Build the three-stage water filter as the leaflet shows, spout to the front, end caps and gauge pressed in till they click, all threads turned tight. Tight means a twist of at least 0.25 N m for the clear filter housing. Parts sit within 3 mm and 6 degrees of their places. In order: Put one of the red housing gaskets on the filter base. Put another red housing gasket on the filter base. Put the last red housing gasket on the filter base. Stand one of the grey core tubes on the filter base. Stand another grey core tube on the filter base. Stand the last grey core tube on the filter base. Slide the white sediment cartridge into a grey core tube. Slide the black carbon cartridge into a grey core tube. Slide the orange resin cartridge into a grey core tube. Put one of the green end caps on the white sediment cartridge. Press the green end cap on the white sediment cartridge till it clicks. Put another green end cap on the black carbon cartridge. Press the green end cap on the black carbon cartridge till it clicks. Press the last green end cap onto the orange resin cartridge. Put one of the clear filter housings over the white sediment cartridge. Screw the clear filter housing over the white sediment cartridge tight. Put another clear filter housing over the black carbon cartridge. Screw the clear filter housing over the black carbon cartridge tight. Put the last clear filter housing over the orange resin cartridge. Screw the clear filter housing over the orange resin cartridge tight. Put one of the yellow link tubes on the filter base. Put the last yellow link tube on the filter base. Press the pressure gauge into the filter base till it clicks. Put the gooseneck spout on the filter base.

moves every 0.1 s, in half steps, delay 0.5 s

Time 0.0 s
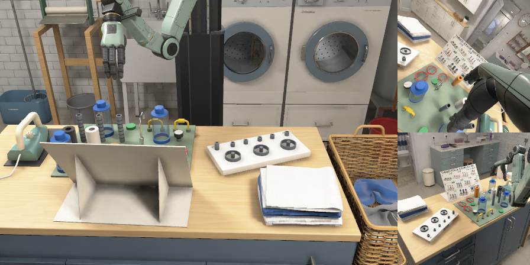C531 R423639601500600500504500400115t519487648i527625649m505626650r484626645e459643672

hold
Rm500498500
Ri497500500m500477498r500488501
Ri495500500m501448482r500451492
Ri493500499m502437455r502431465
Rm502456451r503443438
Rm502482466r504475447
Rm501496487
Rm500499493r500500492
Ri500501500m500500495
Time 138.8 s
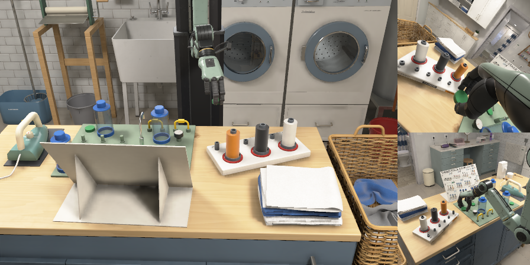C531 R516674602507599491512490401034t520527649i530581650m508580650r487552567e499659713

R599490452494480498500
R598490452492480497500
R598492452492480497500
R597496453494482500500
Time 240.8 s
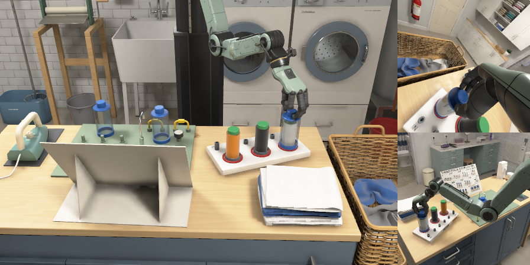C531 R580672572499600499553500415042t519526648i531586650m508586650r487549580e522640668

R500500500503424499500
R500498500503424499500
R500498500503432499500
R500498500502438501500
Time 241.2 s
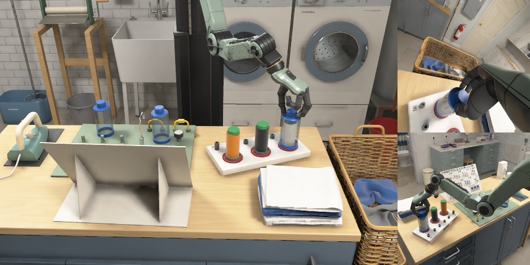C531 R580673572499600499589500454042t519526648i531586650m508586650r487549580e520636659

R500498500502448501500
R500498500502472501500
R499498502
hold
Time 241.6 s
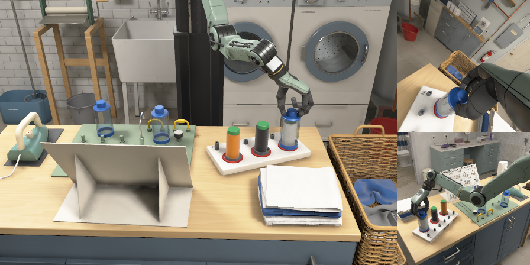C531 R580673571500600499600500508042t519526648i531586650m508586650r487549580e522625645

hold
R500500500500502500500t501502500i500499500m500497500
R501502498500504500500t501505500i500496500m500495500
R500500500500504500500
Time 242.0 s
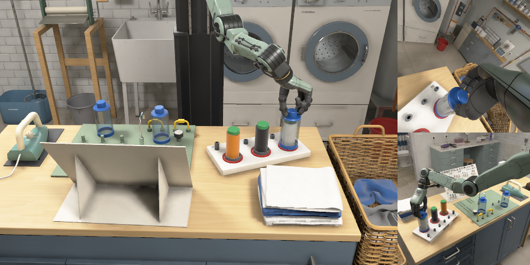C531 R580673571500600500590500543042t519526648i531586650m508586650r487549580e526613634

R498500499500504500500t500504500i500496500m500495500
R500500500500504500500t500498500i500496500m500495500
R500500500500508500500t500499500i500501500m500499500
R500500500500528500500t501508499i500498500m500497499r500500499
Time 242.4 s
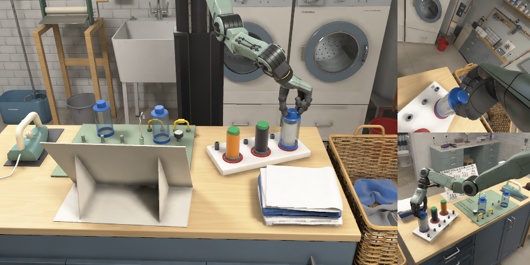C531 R580672572500600500590500543041t519526648i531586650m508586650r487549580e526613635

R497500501500550500500t501517496i499494498m500494497r500500496
R497500501500564500500t502522494i499491497m500491496
R499500502500572500500t503520495i499491498r500500496
R501498503500576500500t503520495i499490498m499489496r500500497
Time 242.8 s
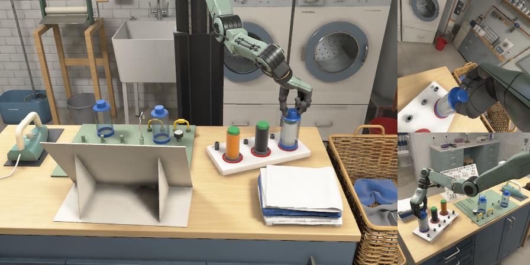C531 R580672571500600500592500540033t519529649i531582650m508580650r487549580e525614635

R501498503500576500500r500500497
R501498503498574499500t504520495r500501497
R501498503498570499500r500501497
R502498501498568499500
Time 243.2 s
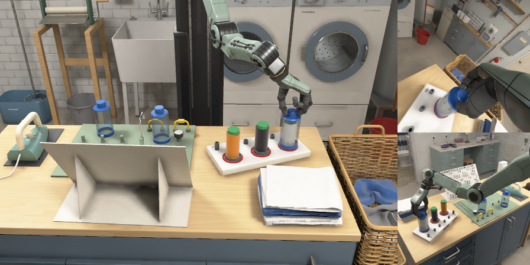C531 R580673571500600500600500508030t518532648i531581649m508580649r487549576e522624644

R502498501498568499500r500501497
R504498501499568502500
R504498501499568502500
R504498499498568499500t504520495m500490497r500501498
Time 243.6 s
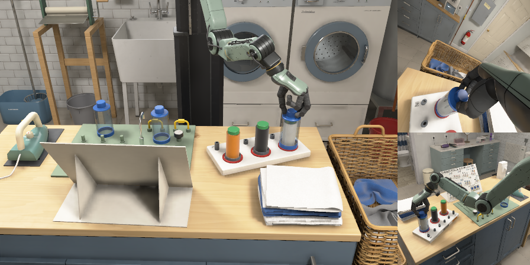C531 R580673571500600501588501453029t518532648i531581649m508579649r487549572e520635658

R504498499498568499500
R504498499499570502500
R504498499499572502500
R504498499499572502500
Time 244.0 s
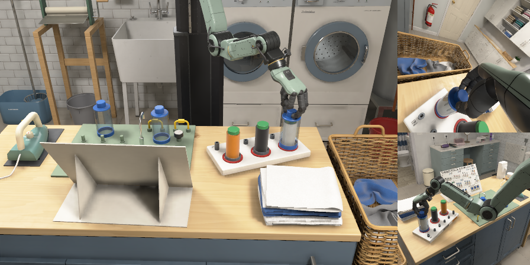C531 R580673572500600501553501415029t518532648i531581650m508579649r487551569e521640667

R503498499499574502500
R503498497499576502500
R503498497502578501500
R503498497502574501500t506521495
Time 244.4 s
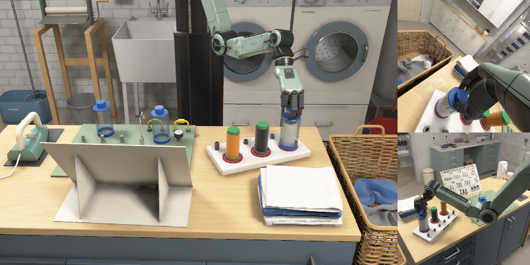C531 R580673572501600500504500400029t518531648i531580649m508579650r487552567e527639669

R503498497499570502500
R503498499499568502500
R503498499502560501500t512521494i498493498
R501498498502552501500
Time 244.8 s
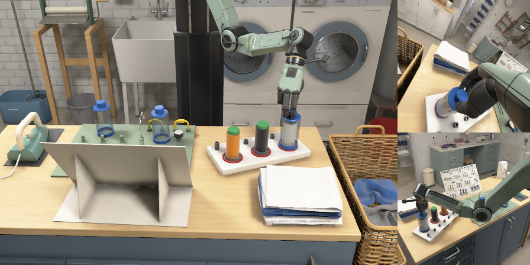C531 R580673572501600500450500414029t518531648i531580649m508579650r487552567e537633665

R501498496500546500500t516520495i498492498m499490496
R502498494500544500500
R502496494502530501500t519519495i497490497
hold
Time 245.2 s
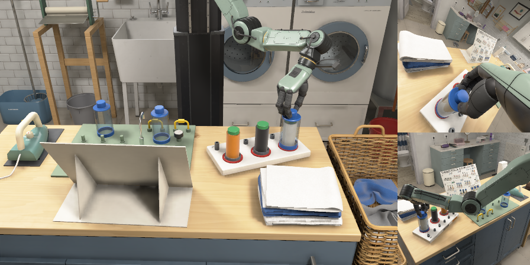C531 R580673572500600499412500452028t512532648i532579649m508579650r487552567e548621655

hold
Rt519518495i498488497m500495498
R501496492
hold
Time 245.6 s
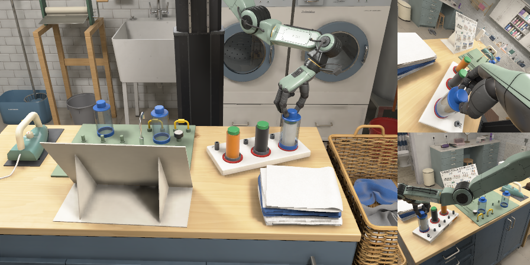C531 R580673573500600499401500485025t510534647i531580650m508577649r487552567e554608646

hold
hold
R498498493501504498500t511512498i498491498m500498500
R498500493500506500500t503503500i500498500m500499500
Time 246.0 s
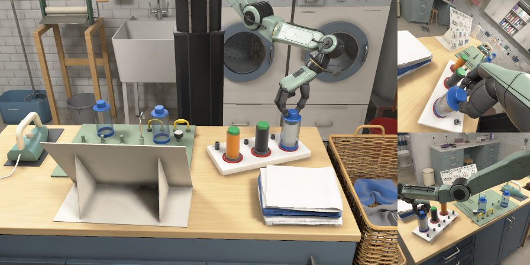C531 R580673573500600500401500489024t513535647i531581650m507574648r487552567e555605645

R500500494500506500500t500499500i500501500m500501500
R500500494500506500500
Rt502499500i500501500m500501500
R499500496500504500500i500502500m500502500
Rt503497500i500504500m500505500
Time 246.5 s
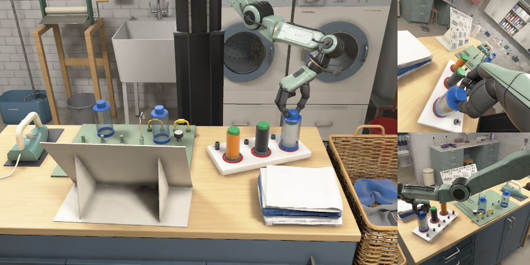C531 R580673572500600500401500489024t513534647i531581650m507574648r487552567e555605644

Rt506492501i500507500m500512501r500498505
Rt508491501m501513501r500498506
Rt507494501i500502500m501508501r500499508
Rt503499501r500499507
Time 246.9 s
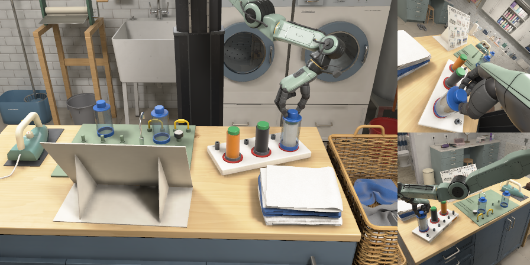C531 R580673572500600500400500493027t511532647i531582650m507575648r487552567e556602643

Rt500501500m500500501r500499506
R502498501
R502498501
R501500503
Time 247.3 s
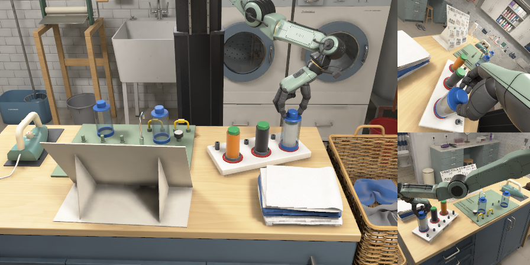C531 R580673571500600500400500494044t517525648i531589650m508586649r487550571e556601642

hold
hold
hold
R501496498500494500500t500496500i500504500m500504500
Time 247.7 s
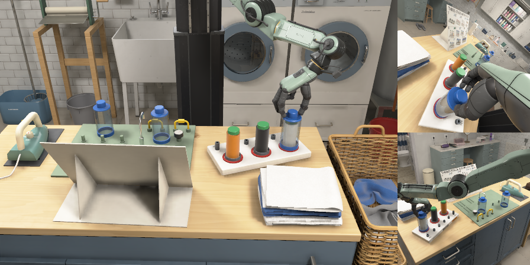C531 R580673572500600500400500494046t519524649i531589650m508589650r487549579e556601642

R501490498500486500500t500494500i500506500m500506500
R497490501500482500500
R497488501500482500500
R499490502500484500500
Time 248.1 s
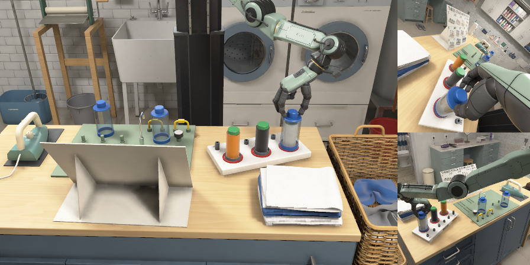C531 R580673572500600500400500494046t519524648i531589650m508589650r487549579e556601643

R500490500500484500500
R500490500500482500500
R500488500500482500500
R497486501498484499500
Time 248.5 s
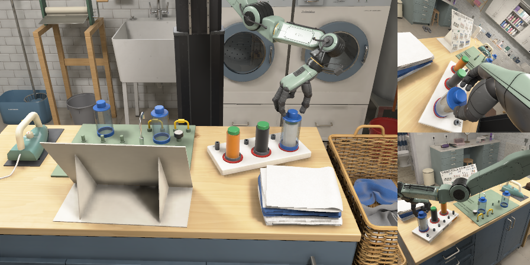C531 R580671572500600500401500485056t519519648i531594650m508594650r487549579e554606645

R491482501498484499500
R466484501498484499500
R441486498496484499500
R423494501494484498500
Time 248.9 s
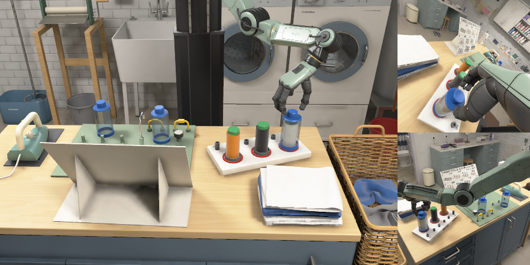C531 R580669572500600500404500472057t519518648i531594650m508595650r487549579e552612649

R410500502494482500500
R402506506496478501500
R399506509496478501500
R397506515496480501500
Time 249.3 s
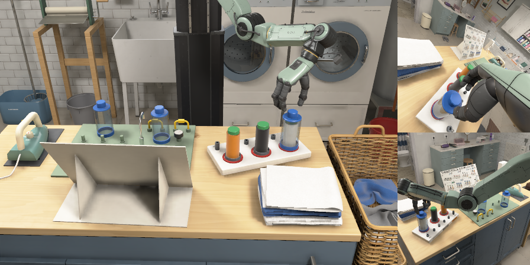C531 R577665572501600499408500460058t519518648i531594650m508595650r487549579e548619653

R396506519497480503500
R395506520499480504500
R397504521499482504500
R398504524499482504500
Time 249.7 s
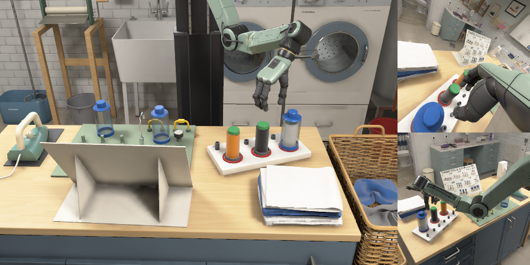C531 R559665572502600496415500447058t519518648i531594650m508595650r487549579e533633662

R398504524499482504500
R398504526501482503500
R398502526501482503500
R400502526501482504500
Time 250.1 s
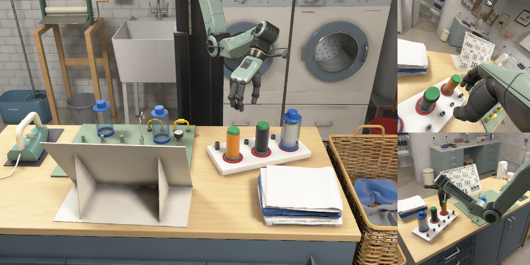C531 R536666576502600494425498434058t519518648i531594650m508595650r487549579e518643673

R400502526501482504500
R400502526503482503500
R399502528503484503500
R400500526503484503500
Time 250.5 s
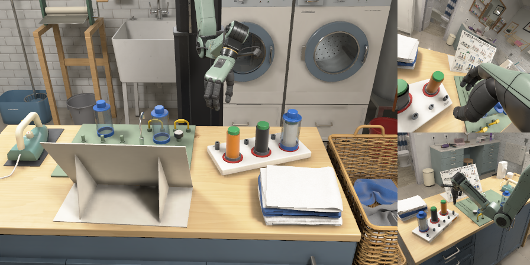C531 R513667581501600494435497424058t519518648i531594650m508595650r487549579e506648685

R400498526504482501500
R400498526504482501500
R402502525504484501500
R419510520504488501500
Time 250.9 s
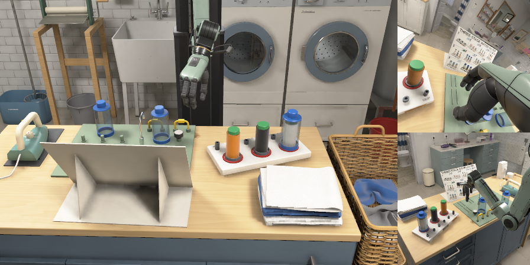C531 R491667587500600496447497415058t519518648i531594650m508595650r487549579e500650694

R451524513502492501500
R479528505
R495518502
hold
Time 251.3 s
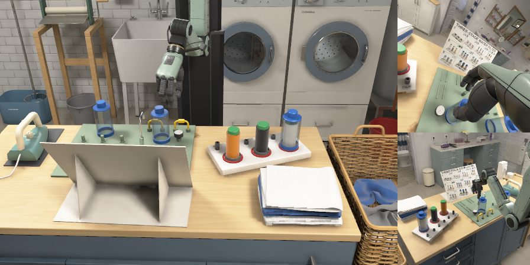C531 R469667593500600498459499409058t519518648i531594650m508595650r487549579e496651697

hold
hold
hold
hold
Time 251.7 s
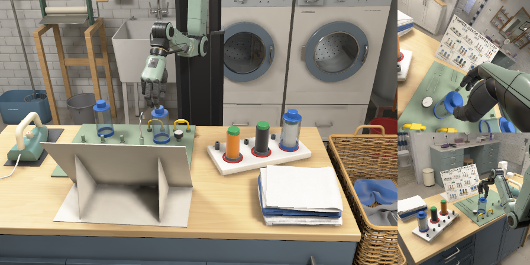C531 R456671596501600500466500406058t519518648i531594650m508595650r487549579e493651697

hold
R501500498
hold
hold
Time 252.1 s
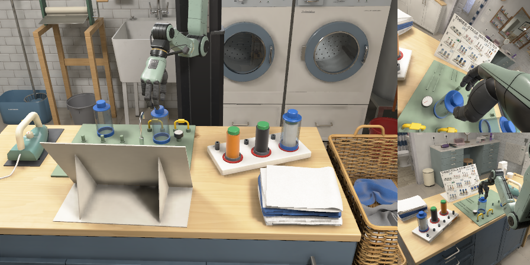C531 R456672596500600500466500406058t519518648i531594650m508595650r487549579e494651698

hold
R500514500t500504500i500497500m500497500
R500528500t500506500i500495500m500495500
R500532500t500506500i500495500m500495500
R500528500t500504500i500495500m500495500
R500518500t500503500i500495500m500495500
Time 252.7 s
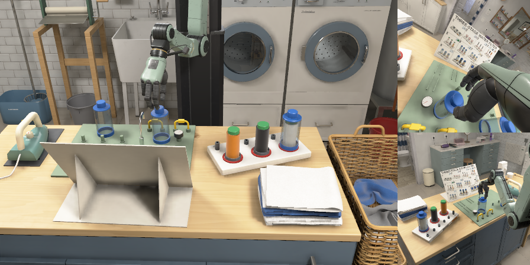C531 R456672596500600500466500406058t519518648i531594650m508595650r487549579e494651698

Rt500503500i500495500m500495500
Rt500503500i500495500m500495500
Rt500503500i500495500m500495500
Rt500504500i500495500m500495500
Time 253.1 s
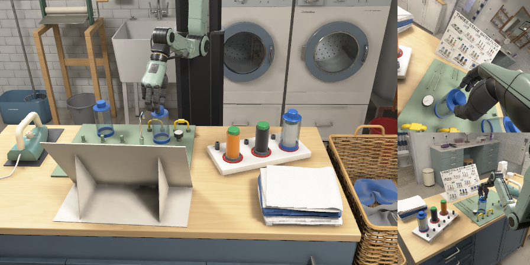C531 R456677596500600500466500406048t519523648i531590650m508590650r487549579e494651699

Rt500504500i500495500m500495500
Rt500499500i500495500m500495500
Rt500506499i499497499m500497499
R500500500t501514497i499495498m500495497r500500497
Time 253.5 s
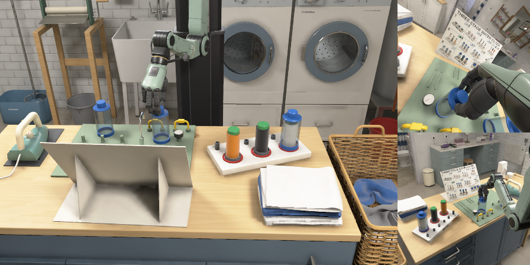C531 R456679596500600500466500406038t519527648i531584650m508584650r487549579e495651700

Rt502521495i498493498m500493497
Ri499492498r500500496
Ri499490498m499491497r500500497
R500494500r500500497
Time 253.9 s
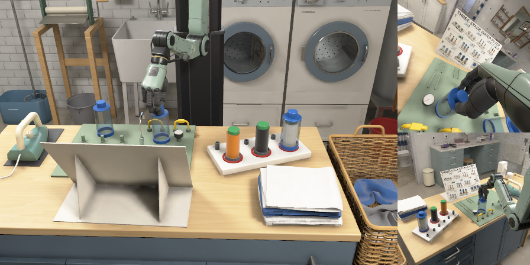C531 R456679596500600500466500406032t519528649i531579650m508579650r487549579e495651700

R505474498500498500500r500500497
R511450493500492500500t501519495r500501497
R531436485500480500500r500501497
R551434476500470500500
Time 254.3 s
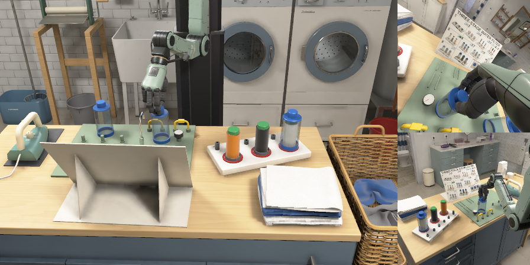C531 R456679596500600500466500406029t520530648i531579650m508579650r487549576e495651700

R559438470497464501500r500501497
R563446471497462501500
R564454474500462500500
R562456473498462499500r500501499
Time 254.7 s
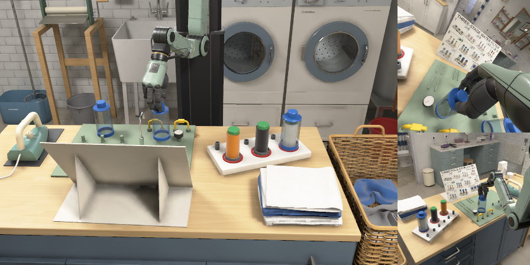C531 R457673595500600500468500405029t519530648i531578650m508579650r487549572e494651698

R562460473498462499500
R564462476498462499500
R564464476498462499500
R564466476501460498500
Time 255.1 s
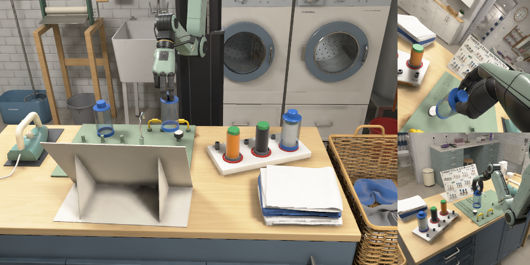C531 R469660590499600498493498400029t519530648i531578650m508579650r487550568e492649690

R564468476501460498500
R562470475498462499500
R561474477498462499500
R563476478498462499500
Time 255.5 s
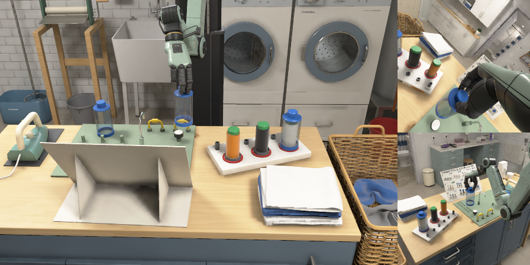C531 R483652584499600497522497402029t519530648i531578650m508579650r487551567e491647680

R563478478500462500500
R562480475500462500500
R562484475498464499500
R562488475498464499500
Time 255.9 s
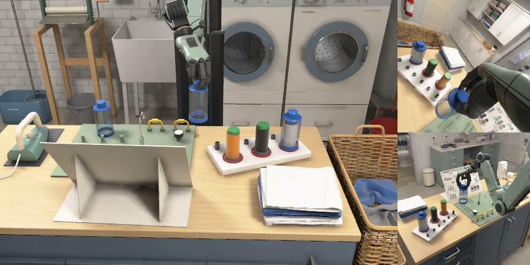C531 R497645578499600496549497413029t519530648i531578650m508579650r487551567e491643670

R560490479500462500500
R562490479499462502500
R562490481499464502500
R560492481500462500500
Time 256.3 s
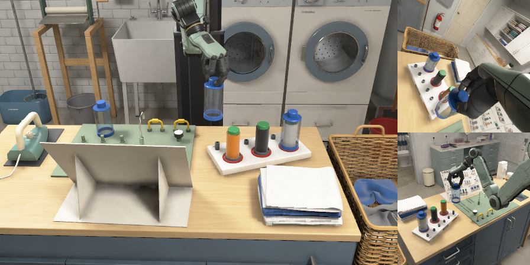C531 R511640573500600496572497431029t519530648i531578650m508579650r487551567e493638659

R558494484500462500500
R558494486502464501500
R559494489504464501500
R558496493504462501500
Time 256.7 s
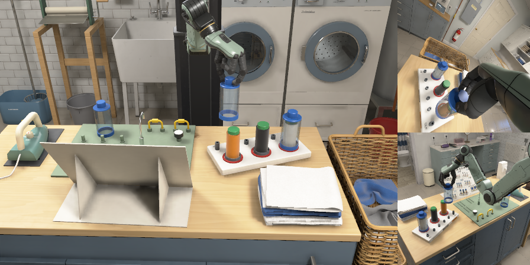C531 R525638568500600495589498455029t519530648i531578650m508579650r487551567e497632649

R557500495504464501500
R551506493502468501500
R537514496503476499500
R523520500503484499500
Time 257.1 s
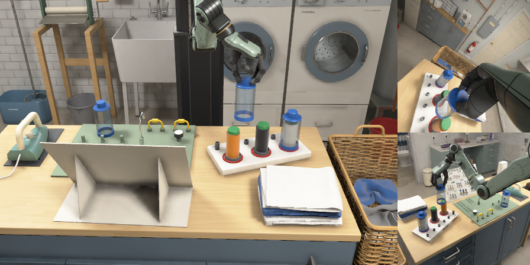C531 R538637564500600496598499482029t519530648i531578650m508579650r487551567e503624640

R511516500500492500500
hold
Rt503518496i498490497m500491497
hold
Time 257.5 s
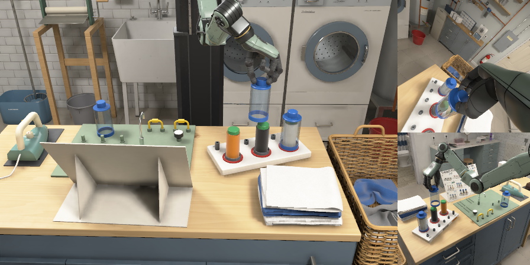C531 R550637563499600499600501509029t519530648i531578650m508579650r487551567e510616632

hold
R497508497503500499500
R496520494503500497500
R498528495503500497500
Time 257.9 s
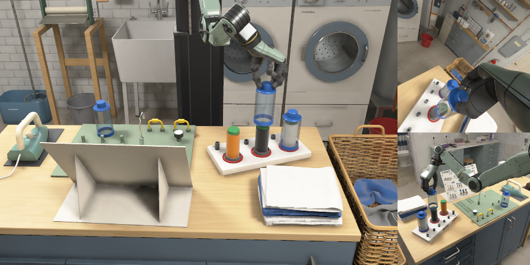C531 R553641563499600500598500517029t519530648i531578650m508579650r487551567e512614631

R498532499
R499538502
R500544500
R500556500
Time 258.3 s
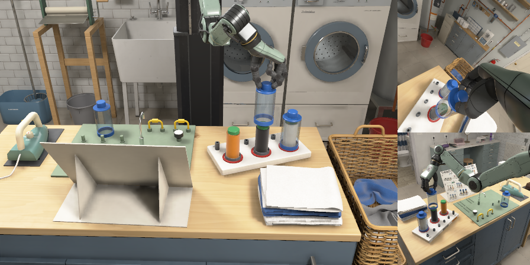C531 R553641562500600501599500517029t520530648i531578650m508578650r487551567e511614631

R500566500t501519495
R500564500
R500550500
R499538502
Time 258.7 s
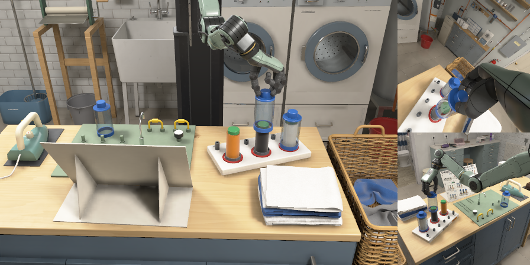C531 R553649562501600503598498517029t520530648i531578650m508578650r487551567e511615632

R499528502
R499514502
hold
R500498500
